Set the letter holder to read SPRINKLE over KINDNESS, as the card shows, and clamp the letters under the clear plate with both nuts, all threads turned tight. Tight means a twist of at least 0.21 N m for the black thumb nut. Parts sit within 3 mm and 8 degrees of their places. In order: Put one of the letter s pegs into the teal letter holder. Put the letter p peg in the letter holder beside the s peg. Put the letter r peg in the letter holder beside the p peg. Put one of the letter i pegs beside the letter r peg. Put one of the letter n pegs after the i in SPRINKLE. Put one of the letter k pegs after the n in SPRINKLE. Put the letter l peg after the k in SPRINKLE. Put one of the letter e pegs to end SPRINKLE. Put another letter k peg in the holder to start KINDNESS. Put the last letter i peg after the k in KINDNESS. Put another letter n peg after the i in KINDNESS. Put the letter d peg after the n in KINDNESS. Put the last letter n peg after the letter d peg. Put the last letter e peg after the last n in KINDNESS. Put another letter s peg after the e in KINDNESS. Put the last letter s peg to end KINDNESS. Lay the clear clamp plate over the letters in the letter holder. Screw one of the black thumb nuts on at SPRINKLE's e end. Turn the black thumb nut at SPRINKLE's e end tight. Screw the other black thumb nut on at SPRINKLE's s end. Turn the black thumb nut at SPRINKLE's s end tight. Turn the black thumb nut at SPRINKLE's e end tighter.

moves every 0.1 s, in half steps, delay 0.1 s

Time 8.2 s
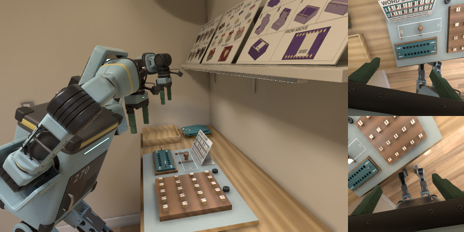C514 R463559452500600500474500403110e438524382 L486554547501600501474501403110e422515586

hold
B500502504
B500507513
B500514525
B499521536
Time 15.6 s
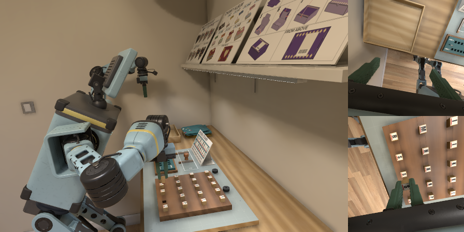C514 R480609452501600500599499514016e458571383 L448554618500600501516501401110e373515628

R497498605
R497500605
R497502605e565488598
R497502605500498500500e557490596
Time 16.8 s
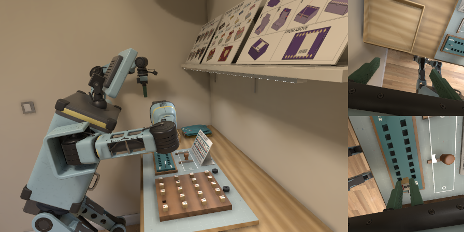C514 R479609522500600499599500515016e486566450 L448554618500600501516501401110e373514628

R497500605
R498502603
R498512585
R500526563
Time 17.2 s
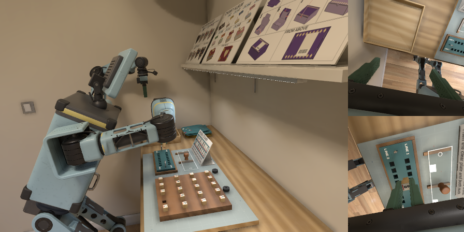C514 R478609542500600499599500515016e484565467 L448554618500600501516501401110e373514628

R501540533
R501548508
R500534500502500500500
hold
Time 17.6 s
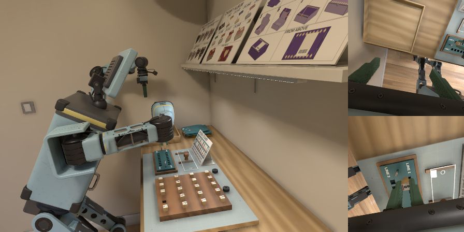C514 R478617551500600499599500515016e482570475 L448554618500600501516501401110e373514628

hold
hold
R503504494
R506508489500502500500e504498486
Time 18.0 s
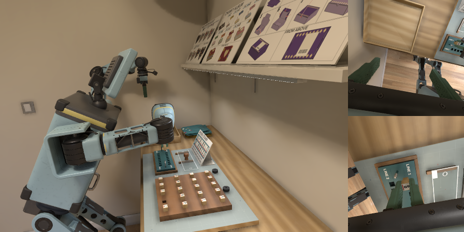C514 R478619551500600500599500515016e482571475 L448554618500600501516501401110e373514628

R506510487
R506508487500502500500
R505510493
R502512498
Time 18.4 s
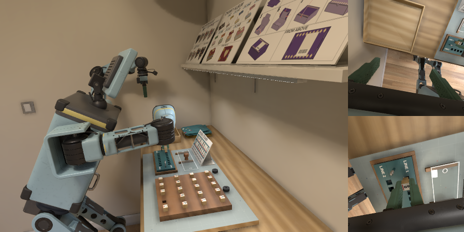C514 R480621548500600500599500514016e483571472 L448554618500600501516501401110e373514628

R500516500
R500518500
R500518500
R500516500500500500516
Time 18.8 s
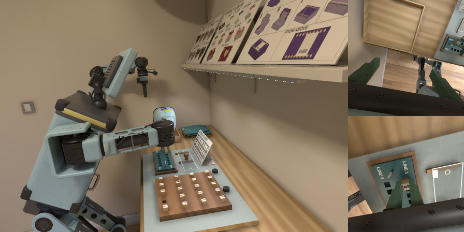C514 R480625548500600500599500514016e483573472 L448554618500600501516501401110e373514628

R500510500
hold
hold
R500498500
R500488500
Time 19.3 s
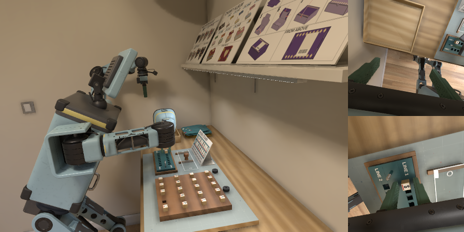C514 R480626548500600500599500514032e483574472 L448554618500600501516501401110e373514628

R500474500
R500460500
R501452496
R504460474
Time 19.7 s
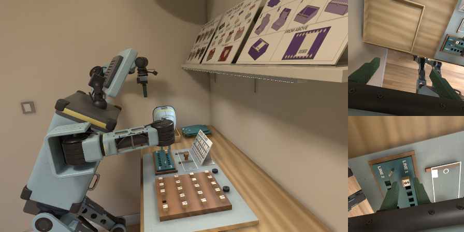C514 R480621548500600500599500514032e483572472 L448554618500600501516501401110e373514628

R508472449e513478447
R515486421
R518494402
R519498396
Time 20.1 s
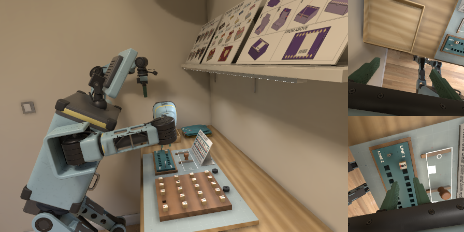C514 R482614535500600500599500514032e486568456 L448554618500600501516501401110e373515628

R517500395
R517500395
R519500396e489498395
R519500396
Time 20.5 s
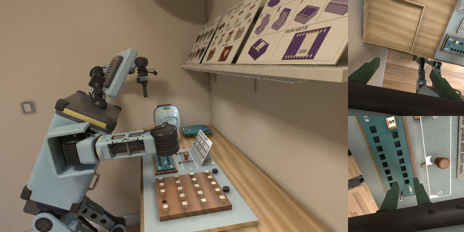C514 R486614512501600501599499514032e485569432 L448554618500600501516500401110e373514628

R517500395
R517500395
R519500396
R519500396
